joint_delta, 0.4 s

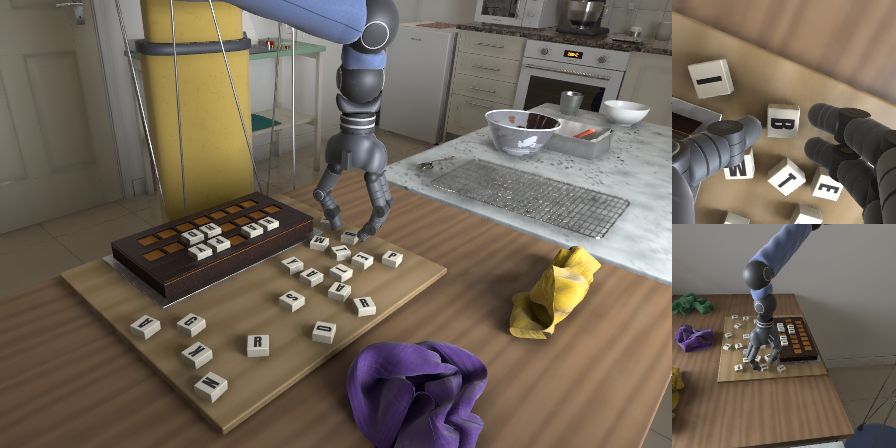R joints 69 27 -98 92 -72 -20 124, 708 -84 49, 1 0 -100, 88 48 1, 36, tips 0 -30 177, 15 28 179, -15 29 179. Torso joints 884. Base. Camera 1334 -627 475, -69 56 -46, 61 79 4

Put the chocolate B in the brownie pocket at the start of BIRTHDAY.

R491497498487511495488489t500505500i500494500m500494500 B500500500
